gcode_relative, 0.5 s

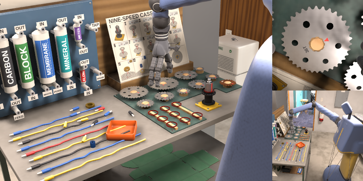R 855 -524 885, -1 0 -100, -26 96 1, 152, tips 0 -89 177, 15 87 178, -15 87 178. Camera -172 675 1521, 65 -64 -41, -72 -69 -5

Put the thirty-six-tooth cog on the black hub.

G91 G1 X-1.2 Y-0.6 Z-20.8
